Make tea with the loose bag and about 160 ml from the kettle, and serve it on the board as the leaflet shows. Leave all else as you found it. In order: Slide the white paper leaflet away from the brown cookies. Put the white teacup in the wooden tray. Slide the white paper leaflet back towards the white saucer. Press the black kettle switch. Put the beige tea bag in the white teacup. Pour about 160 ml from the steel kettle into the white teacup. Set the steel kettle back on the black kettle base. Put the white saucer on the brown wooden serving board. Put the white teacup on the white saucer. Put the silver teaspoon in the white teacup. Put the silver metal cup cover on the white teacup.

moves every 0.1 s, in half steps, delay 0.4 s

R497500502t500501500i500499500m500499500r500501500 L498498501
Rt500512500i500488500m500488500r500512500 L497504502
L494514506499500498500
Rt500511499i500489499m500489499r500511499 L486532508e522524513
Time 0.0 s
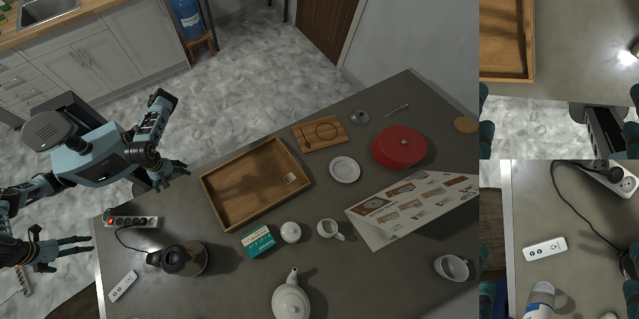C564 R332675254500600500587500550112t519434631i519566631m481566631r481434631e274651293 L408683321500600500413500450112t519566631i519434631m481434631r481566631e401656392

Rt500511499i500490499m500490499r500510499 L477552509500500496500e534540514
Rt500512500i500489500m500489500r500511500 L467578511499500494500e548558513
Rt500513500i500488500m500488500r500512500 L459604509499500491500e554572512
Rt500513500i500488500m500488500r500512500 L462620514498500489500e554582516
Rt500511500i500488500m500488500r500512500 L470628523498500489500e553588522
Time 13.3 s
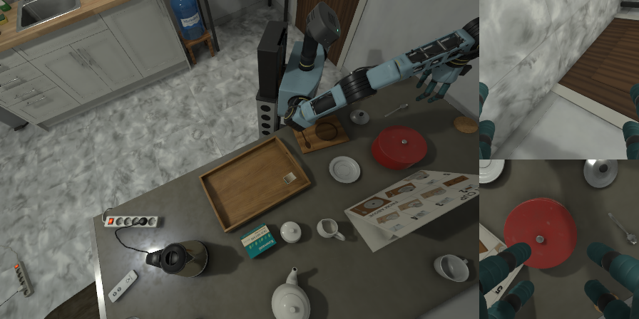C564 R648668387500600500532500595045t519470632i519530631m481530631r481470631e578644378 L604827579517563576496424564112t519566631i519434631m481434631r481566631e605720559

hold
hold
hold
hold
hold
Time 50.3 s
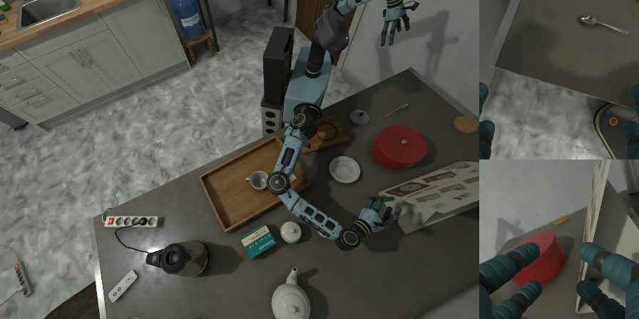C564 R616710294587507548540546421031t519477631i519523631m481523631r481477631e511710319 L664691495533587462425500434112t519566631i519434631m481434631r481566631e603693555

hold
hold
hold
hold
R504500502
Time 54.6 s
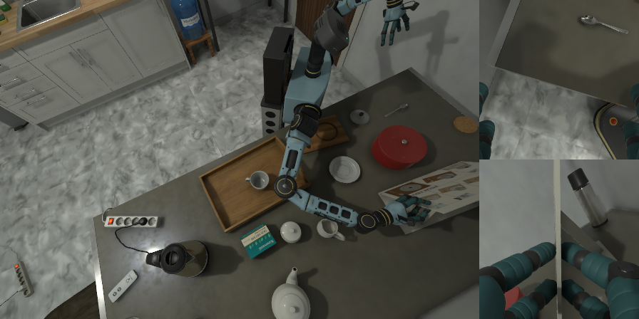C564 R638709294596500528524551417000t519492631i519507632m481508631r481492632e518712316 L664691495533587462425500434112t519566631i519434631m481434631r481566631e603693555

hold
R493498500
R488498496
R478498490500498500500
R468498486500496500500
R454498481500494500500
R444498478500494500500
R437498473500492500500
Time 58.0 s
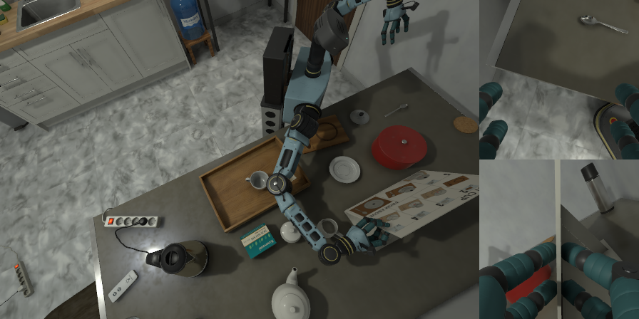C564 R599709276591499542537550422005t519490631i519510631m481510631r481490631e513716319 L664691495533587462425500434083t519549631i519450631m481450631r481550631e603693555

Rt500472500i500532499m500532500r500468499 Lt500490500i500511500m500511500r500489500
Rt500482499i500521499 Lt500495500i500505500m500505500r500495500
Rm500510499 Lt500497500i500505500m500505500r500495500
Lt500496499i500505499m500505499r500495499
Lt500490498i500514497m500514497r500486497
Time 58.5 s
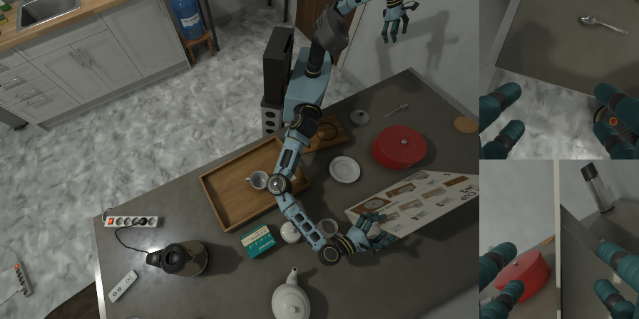C564 R599709276591499542537550422089t519446632i519551632m481551632r481449633e513715319 L664691495533587462425500434052t519533631i519464632m481464632r481536632e603693555

Lt500500499i500502500m500502500r500498500
Lt500503500
Lt500505501
R496500500
R493500500
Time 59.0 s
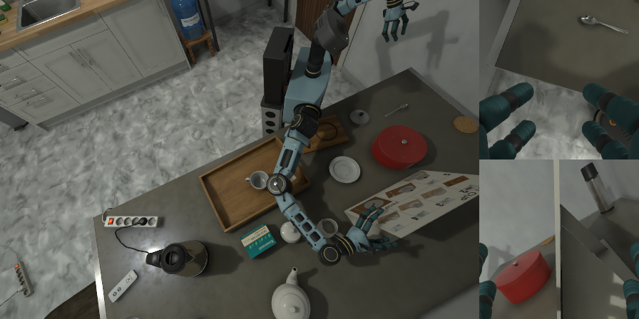C564 R599709276591499542537550422112t519434631i519566631m481566631r481435631e513715319 L664691495533587462425500434030t519523630i519477630m481477630r481523630e603693555

R482500494
R470498490498500501500e503506498
R456496482e504510502
R447492478e506508499
R444478478
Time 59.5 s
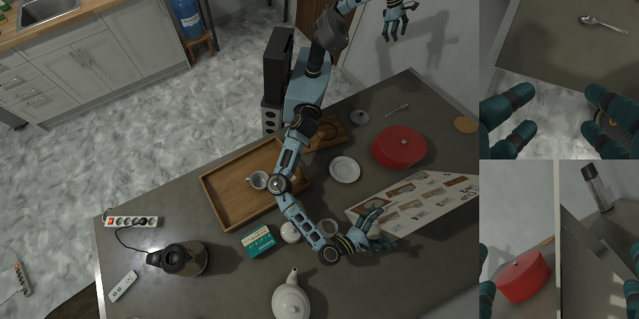C564 R599709276591499542537550422112t519434631i519566631m481566631r481435631e513716319 L664691495533587462425500434040t519528631i519472631m481472631r481528631e603693555

R450458479501498502500
R463420485
R476388491
R487358498
R494340501
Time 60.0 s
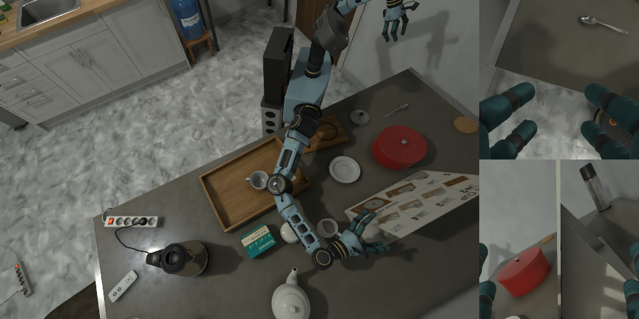C564 R590707271591500542537550422112t519434631i519566631m481566631r481434631e513716319 L664691495533587462425500434040t519528631i519472631m481472631r481528631e603693555

R498336504
R499342503
R499362503
R499384503
R499414503
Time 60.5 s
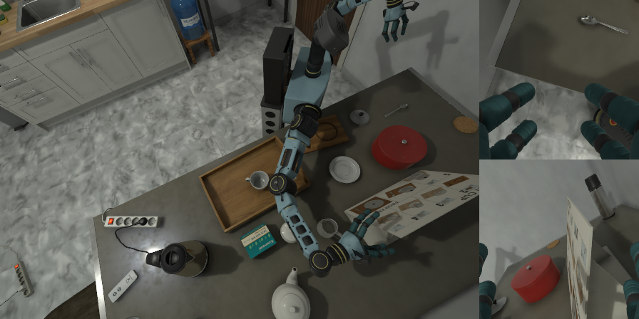C564 R587685270590501543537551422112t519434631i519566631m481566631r481434631e517706316 L664691495533587462425500434040t519528631i519472631m481472631r481528631e603693555

R499440503
R499466503
hold
hold
hold
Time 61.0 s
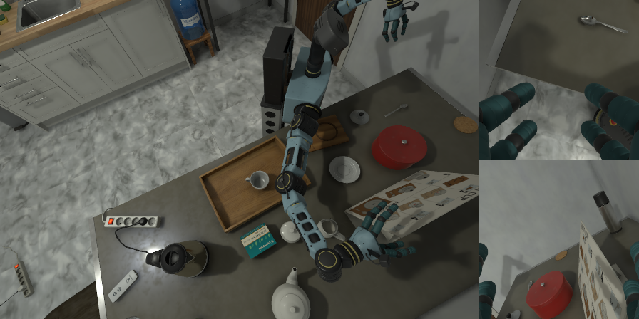C564 R587662270590501543537551422112t519434631i519566631m481566631r481434631e523695313 L664691495533587462425500434040t519528631i519472631m481472631r481528631e603693555

hold
hold
hold
hold
L498498504
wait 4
B498500499
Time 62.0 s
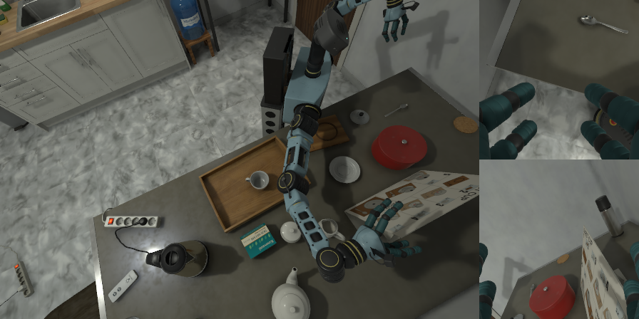C564 R587659270590500543537551422112t519434631i519566631m481566631r481434631e523694313 L664691495533587462425500434040t519528631i519472631m481472631r481528631e603693555

L498500501 B491499498
B481499495
B470498492
B460497490
R493496504 B452497488
B444497486
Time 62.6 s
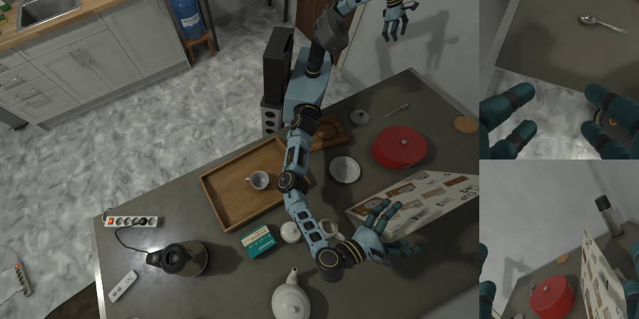C564 R584660270590501543536551422112t519434631i519566631m481566631r481434631e519694314 L661691495532587462424500434040t519528631i519472631m481472631r481528631e600693556

B438496483
B433496482
B430496481
B427496481
B427495481
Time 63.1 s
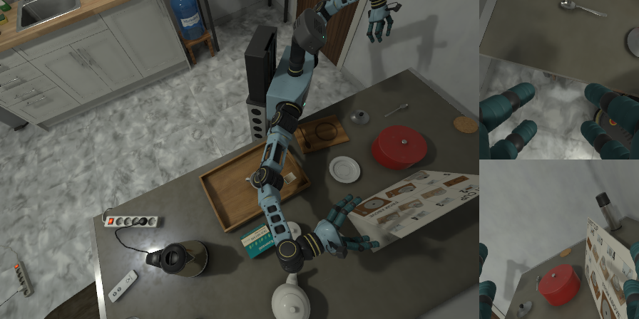C564 R550659276592501538533551420112t519434631i519566631m481566631r481434631e489694322 L639691497531587461422500438040t519528631i519472631m481472631r481528631e581693560

B429496482
B432496482
B436496483
B441496485
B449497487
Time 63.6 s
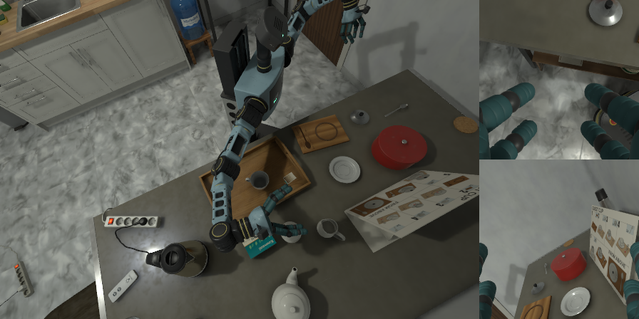C564 R508659285594500533528551418112t519434631i519566631m481566631r481434631e446694336 L610691500529587459418500443040t519528631i519472631m481472631r481528631e554693568

B457497489
B467498491
B477498494
B487499497
B496497498
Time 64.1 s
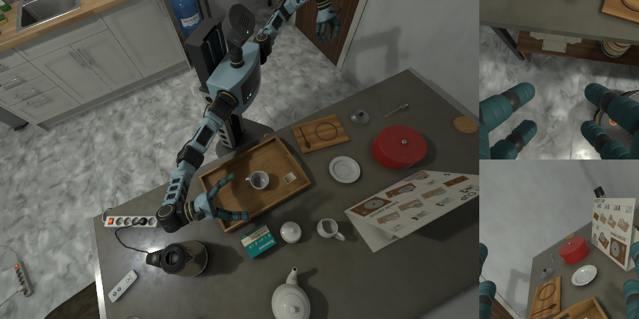C564 R470659296596500527524550417112t519434631i519566631m481566631r481434631e413694349 L584691505526587457415500447040t519528631i519472631m481472631r481528631e533693575

B500490496
B501479493
B500467489
B500457485
B500448482
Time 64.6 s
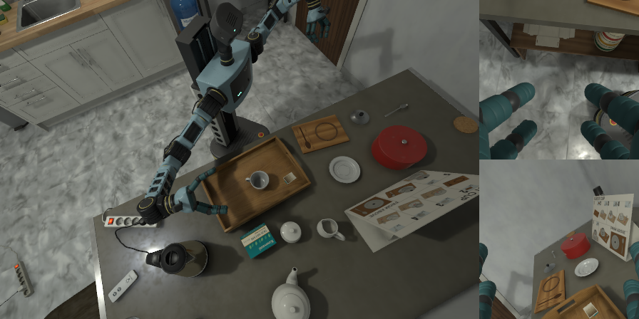C564 R460659299597501526522550416112t519434631i519566631m481566631r481434631e405694351 L577691505525587457414500449040t519528631i519472631m481472631r481528631e528693575

B500441480
B500435478
R497500499 B500432477
B500431476
B500433477
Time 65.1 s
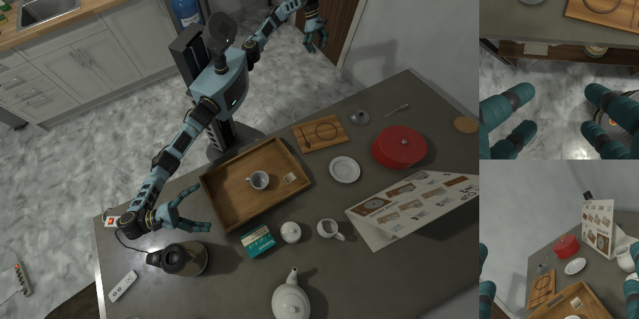C564 R442659281598501521518551416112t519434631i519566631m481566631r481434631e387694334 L568691482523587456412500453040t519528631i519472631m481472631r481528631e522693551

B499437478
B499442480
B500449482
B501458485
B500468489
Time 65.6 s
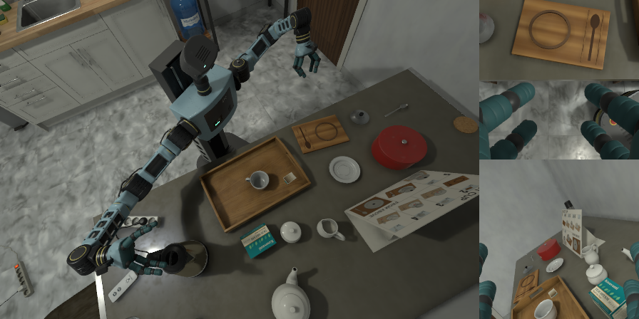C564 R408660252599500513511551415112t519434631i519566631m481566631r481434631e359694311 L551691442520587454408500460040t519528631i519472631m481472631r481528631e511693516

B500479493
hold
hold
hold
hold
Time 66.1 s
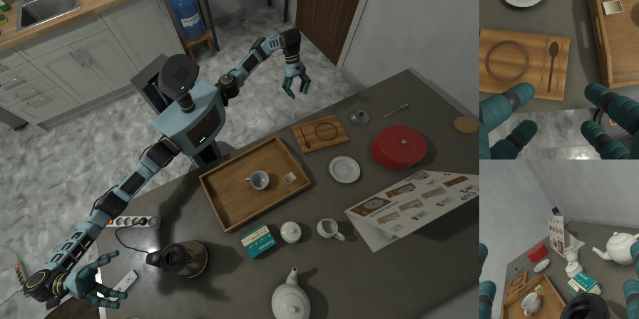C564 R384660235600500508506551414112t519434631i519566631m481566631r481434631e341694298 L537691417517587453406500466040t519528631i519472631m481472631r481528631e502693496

hold
hold
hold
hold
R499496505496500500500 L499504494500504500500
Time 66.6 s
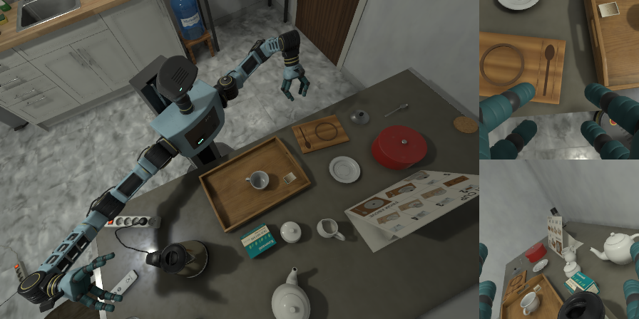C564 R385659235600501507506551414112t519434631i519566631m481566631r481434631e341694298 L538691417517587453406500466040t519528631i519472631m481472631r481528631e503693495

R494496506492498502500 L495512480503512501500
R489506509484496505500 L491524454503524501500
R485520514474496507500 L490536429505536501500
R477546521460494510500 L487550401507550500500
R472570526447492513500 L482562378510560501500
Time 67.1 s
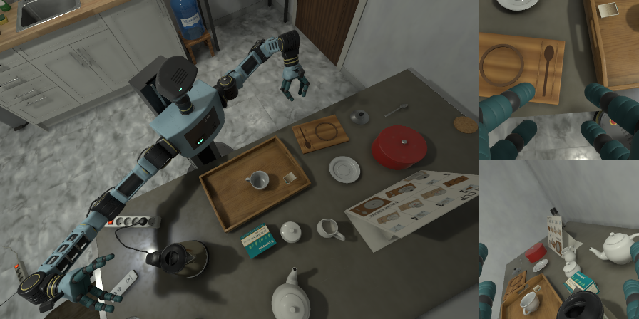C564 R384659235600501508506549413112t519434631i519566631m481566631r481434631e341694298 L537692416516587453405500467040t519528631i519472631m481472631r481528631e503693494

R468598529437488515500 L478572359510570501500
R466620530430488516500 L476576348509574499500
R466636530426486517500 L474580345511576498500
R469642530421486517500e471576541 L473580343510576497500e559520350
R471642529419486516500 L473580343509578495500e547516341
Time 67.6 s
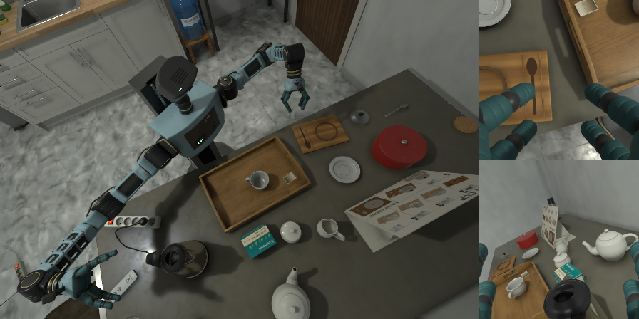C564 R381666238599508510507530405112t519434631i519566631m481566631r481434631e338698300 L535699400503589455400500493040t519528631i519472631m481472631r481528631e514694482

R474638527418486515500 L473580343508578493500
R478630522417486513500 L474578345508576493500
R482620520417484513500 L475576349506574491500
R484608517416486511500e482548548 L476570363506566491500
R488594514417486510500 L480560381504558491500
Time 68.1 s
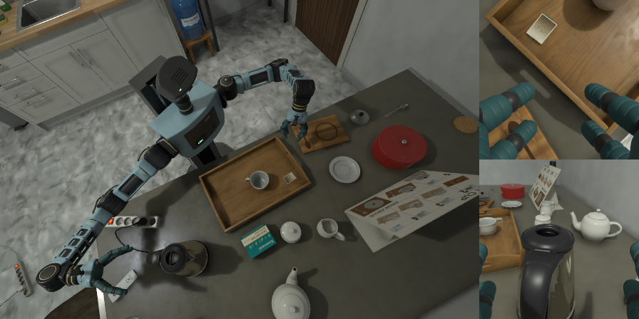C564 R375695243597524509514477404112t519434631i519566631m481566631r481434631e332712307 L530716368482592467412499547040t519528631i519472631m481472631r481528631e526697454

R489578513425488508500 L484546412502544492500
R493560511436488506500 L489530439500530493500
R495542508452492506500 L494518466500518496500
R497528507467494504500 L498508485
R498514504480496502500
